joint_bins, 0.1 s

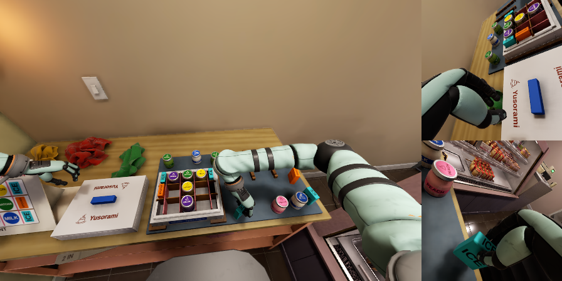R joints 67 41 -82 109 143 -127 -85, 294 -151 106, 0 0 -100, -84 -54 0, 15, tips 13 24 105, 17 51 106, 3 52 106. L joints 77 101 -101 93 161 -53 -64, 411 455 203, 0 0 -100, -58 81 0, 15, tips 13 -25 104, 18 -53 106, 3 -54 105. Torso joints 331. Base. Camera 101 -7 646, 72 -8 -69, -10 -99 1

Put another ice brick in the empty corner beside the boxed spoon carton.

136 129 132 128 139 132 138 1 128 128 128 128 128 128 128 128 128 128 128 128 128 128 128 128 48 128 128 128 128 128 128 128 128 128 128 128 128 128
